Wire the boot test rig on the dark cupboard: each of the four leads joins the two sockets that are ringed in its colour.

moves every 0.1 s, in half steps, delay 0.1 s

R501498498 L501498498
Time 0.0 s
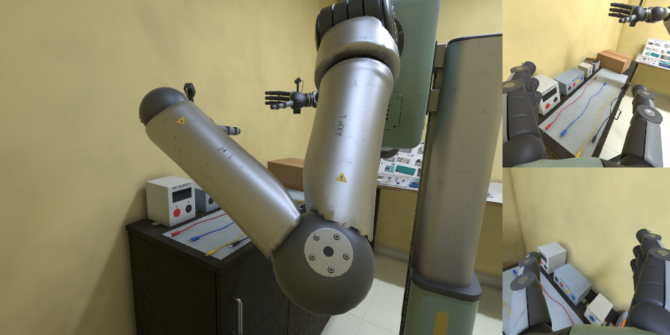C512 R523488551401507492490471595126t500425645i523574647m500574647r477574647e636531519 L473512427511509599599499489126t500576645i523426647m500426647r477426647e519536314

R501492498 L501494498
R501478498e501482502 L501480498e498482501
R501462498e500464500 L501462498e498464501
R503452497e500456500 L501452498e498456501
R503452497e499456502 L503452497e496456501
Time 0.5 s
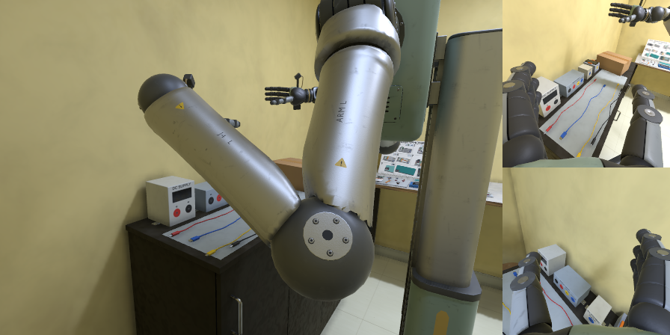C512 R523483551401507492490471595126t500425645i523574647m500574647r477574647e636527520 L473506427511509599599499489126t500576645i523426647m500426647r477426647e518532314

R501458498e500460500 L501460498e500460500
R502470499e501466496 L502472499e504464501
hold
R501498498
L501498498
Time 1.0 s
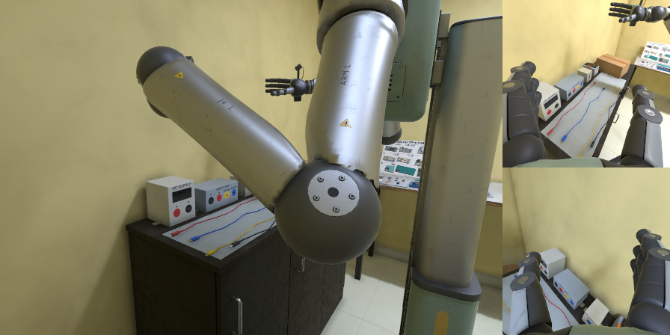C512 R523475551401507492490471595126t500425645i523574647m500574647r477574647e636517519 L473499427511509599599499489126t500576645i523426647m500426647r477426647e519523314

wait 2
Li500499500r500499500
Li500494497r500494497
Li500484492r500484492
Li500480488r500480488
Li500483489r500483489
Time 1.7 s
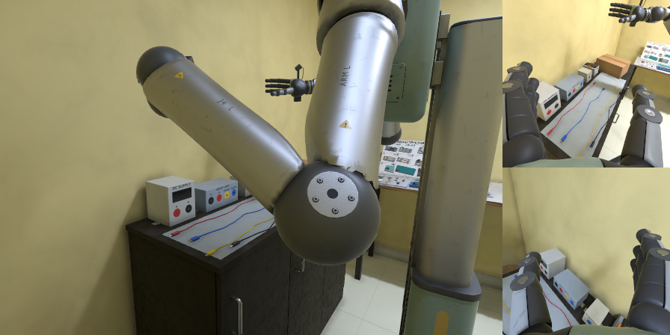C512 R523475551401507492490471595126t500425645i523574647m500574647r477574647e636517519 L473499427511509599599499489126t500576645i523419644m500426647r477419644e519523314

Li500487491r500487491
hold
Li500495496r500495496
hold
Ri500501500r500501500
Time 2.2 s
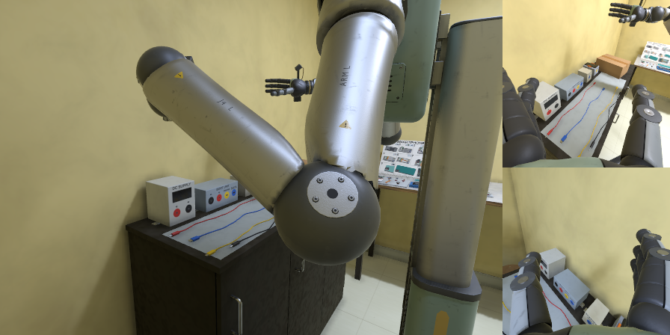C512 R523475551401507492490471595126t500425645i523574647m500574647r477574647e636517519 L473499427511509599599499489126t500576645i523399630m500426647r477399630e519523314

Ri500507497r500507497 Li500498498r500498498
Ri500516492r500516492
Ri500518490r500518490
Ri500519487r500519487
Ri500513491r500513491
Ri500510493r500510493
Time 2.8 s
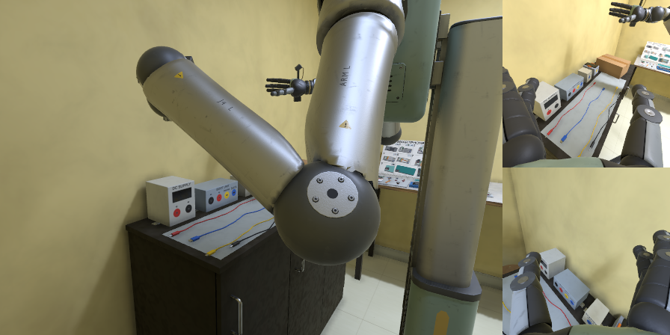C512 R523475551401507492490471595126t500425645i523593637m500574647r477593637e636517519 L473499427511509599599499489126t500576645i523399631m500426647r477399631e519523314

Ri500505496r500505496
hold
R501508496505498496500t500503500m500498500 L498506494495500504500t500498500i500498498m500503500r500498498
R498538486518492483500t500506500m500494500 L491530484481502515500t500494500m500506500
R494568479531488469500t500509500m500491500 L482554474468502527500t500491500m500509500
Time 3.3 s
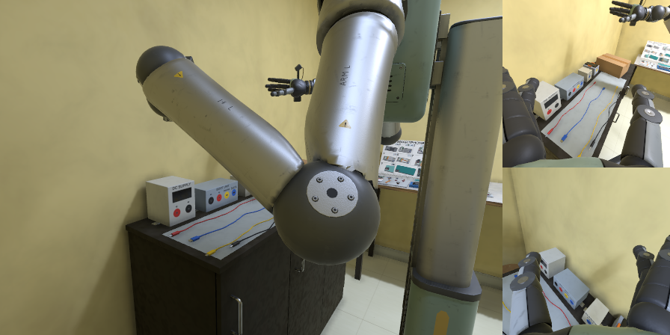C512 R523476551401508491489470595126t500425645i523602630m500573647r477602630e636517520 L473499427511510599599500489126t500575645i523399631m500427647r477399631e518522314

R493588475534486464500t500510500m500490500 L474570466461502531500t500490500m500510500
R495598472531486462500t500510500m500490500 L469578461461500531500t500490500m500510500
R496604470528490465500t500508499m500490499 L464580460462494529500t500492500m500510500
R498606471521494469500t500506499m500490499 L460578461466486526500t500493500m500510500
R498610471514502474500t500506500m500490500 L458580460470476519500t500494499m500511500
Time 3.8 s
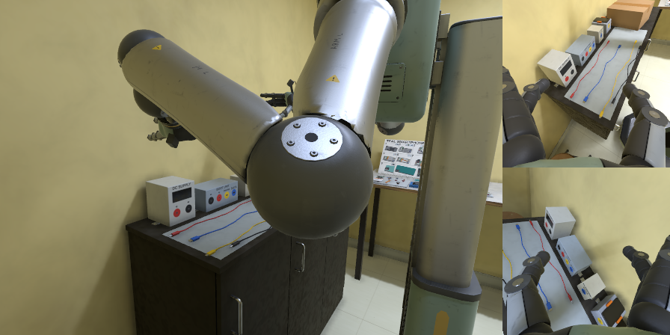C512 R521504544411544488465452580098t500440645i523602630m500556647r477602630e642507525 L464521417501547588596525486099t500560646i523400631m500444647r477400631e513511304

R498616471504510478500t500507500m500489500 L454580459476464513500t500494499m500511499
R496612472495522483500t500508500m500489495 L453572463487452506500t500493499m500511494
R496612470488532487500t500509500m500488490 L454566467494444500500t500492500m500511490
R494602471479540493500t500509500m500489487 L461556469500442494500t500491500m500511487
R495594472472546497500t500508496m500490489 L467548472505444488500t500491496m500510489
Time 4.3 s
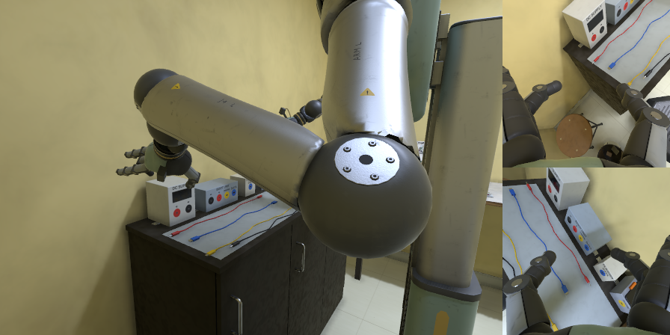C512 R519532538419558499469458585073t500448645i523602630m500539642r477602630e644515517 L451541408469559575594531514074t500552645i523400631m500461641r477400631e525517305

R496580476471548500500t500509493m500491493 L473538476507446488500t500491493m500510494
R497558480475540501500t500509490m500490497 L481528482508456490500t500491490m500510497
R499530488485524500500t500509488m500490499 L491516490504476493500t500491488m500510499
Rt500509490m500495500 L497504497501492498500t500491490m500505500
R502498499t500509493m500495500 Lt500491494m500505500
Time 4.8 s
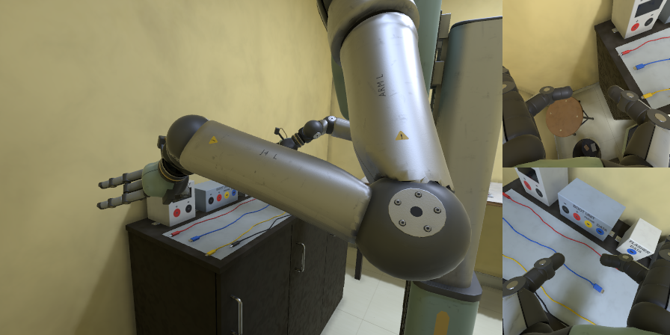C512 R518550533422560514502480598043t500463635i523602630m500523630r477602630e642528496 L444551403448560560583520552043t500537635i523400631m500477631r477400631e538526313

Rt500508497 Lt500492497
Rt500506500m500497500 L504496501t500493500m500503500
R502498499t500506501 Lt500494501
R504496499t500506500 Lt500494501
Rt500505500
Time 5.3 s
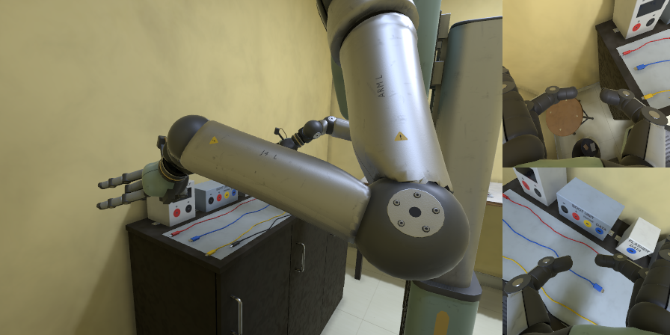C512 R518550533422560515502479598027t500474629i523602630m500518630r477602630e642528496 L444550403447560560583521552026t500526629i523400631m500482631r477400631e538526313

Rt500504500 Lt500496500
R502498499t500501499m500497499 Lt500499499i500498498m500504499r500498498
Rt500499500m500500501 Lm500500501
Rt500500499m500499500 Lt500499499i500497497m500499500r500497497
Rt500502500m500501500 Lt500498500 B500499507
Rm500501500 B501498523
